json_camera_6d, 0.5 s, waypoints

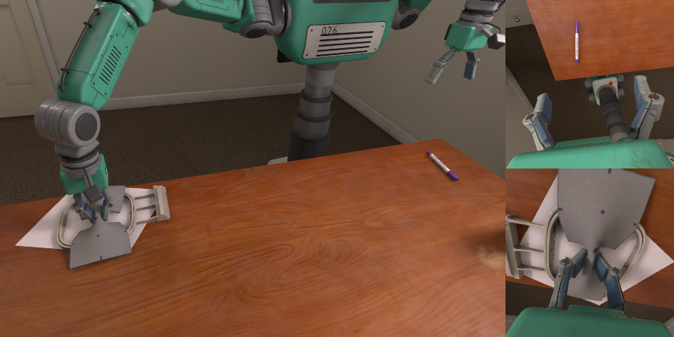R -323 99 669, -4 81 58, -93 17 -31, 7. L 496 -221 806, -4 81 58, -92 20 -34, 116. Camera 504, 5 -81 -58
{"right": {"position": [-0.323, 0.099, 0.669], "rotation": [0.355, 0.556, -0.751, -0.934, 0.173, -0.314], "gripper": 0.007}, "left": {"position": [0.496, -0.221, 0.806], "rotation": [0.392, 0.551, -0.737, -0.919, 0.196, -0.342], "gripper": 0.116}}

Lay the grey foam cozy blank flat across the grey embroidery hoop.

{"right": {"position": [-0.321, 0.097, 0.668], "rotation": [0.351, 0.559, -0.751, -0.935, 0.174, -0.308], "gripper": 0.047}, "left": {"position": [0.496, -0.221, 0.806], "rotation": [0.392, 0.550, -0.738, -0.919, 0.198, -0.341], "gripper": 0.116}}
